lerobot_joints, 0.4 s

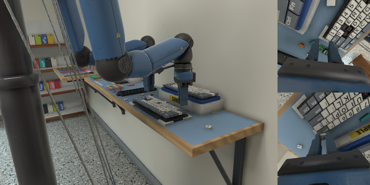R joints -17 2 101 -1 -103 41, 431 -113 66, 1 -1 -100, 41 91 -1, 18. L joints -8 1 102 1 -103 119, 436 163 66, -1 -1 -100, -94 -35 1, 27. Torso joints 802. Base. Camera -61 -722 319, 43 87 -26, 89 -45 -6
{"right_j1.pos": -16.5, "right_j2.pos": 1.7, "right_j3.pos": 101.3, "right_j4.pos": -0.5, "right_j5.pos": -102.8, "right_j6.pos": 40.6, "right_grip.pos": 19, "left_j1.pos": -8.2, "left_j2.pos": 1.1, "left_j3.pos": 101.9, "left_j4.pos": 0.6, "left_j5.pos": -103.3, "left_j6.pos": 119.1, "left_grip.pos": 29, "t1.pos": 801.6, "forward.pos": 0.0, "left.pos": 0.0, "turn_left.pos": 0.0}

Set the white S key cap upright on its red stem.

{"right_j1.pos": -29.7, "right_j2.pos": 4.6, "right_j3.pos": 97.6, "right_j4.pos": 0.1, "right_j5.pos": -102.1, "right_j6.pos": 38.9, "right_grip.pos": 14, "left_j1.pos": 5.9, "left_j2.pos": 2.1, "left_j3.pos": 99.8, "left_j4.pos": 0.4, "left_j5.pos": -102.0, "left_j6.pos": 120.0, "left_grip.pos": 29, "t1.pos": 801.6, "forward.pos": 0.2, "left.pos": -0.1, "turn_left.pos": 0.0}
